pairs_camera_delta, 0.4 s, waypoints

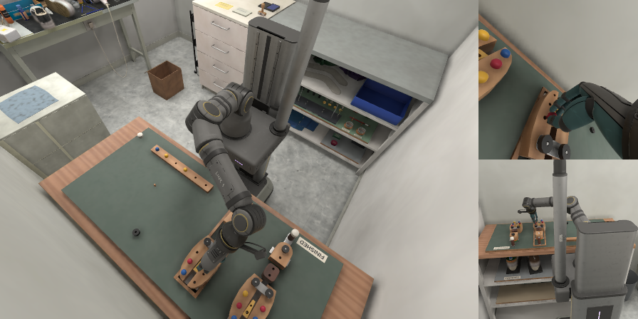R -77 294 633, -13 51 85, -78 47 -41, 6, tips 12 29 104, 18 46 105, 3 48 105. Base. Camera 773, 7 -57 -82

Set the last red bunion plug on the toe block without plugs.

position x=-1 y=+5 z=+6 rotation rx=-1.0 ry=+0.7 rz=-0.7 grip=-6 thumb thumb_x=+2 thumb_y=+11 thumb_z=-4 index index_x=-1 index_y=-9 index_z=-3 middle middle_x=+0 middle_y=-4 middle_z=-2 | base forward=+0 left=+0 turn_left=+0.0
